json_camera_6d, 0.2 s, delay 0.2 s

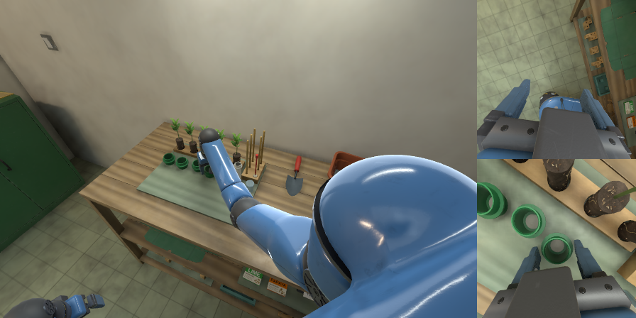R -132 44 948, -10 54 83, 92 -27 29, 64. L -443 439 577, -16 57 81, 78 -42 46, 94. Base. Camera 737, 0 -73 -68
{"right": {"position": [-0.132, 0.044, 0.948], "rotation": [-0.379, -0.796, 0.472, 0.920, -0.267, 0.288], "gripper": 0.064}, "left": {"position": [-0.443, 0.439, 0.577], "rotation": [-0.601, -0.706, 0.375, 0.783, -0.424, 0.455], "gripper": 0.094}, "base": [0.000, 0.000, 0.000]}

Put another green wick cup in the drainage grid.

{"right": {"position": [-0.132, 0.044, 0.948], "rotation": [-0.379, -0.797, 0.471, 0.920, -0.267, 0.288], "gripper": 0.024}, "left": {"position": [-0.443, 0.439, 0.577], "rotation": [-0.601, -0.706, 0.375, 0.783, -0.424, 0.455], "gripper": 0.094}, "base": [0.000, 0.000, 0.000]}
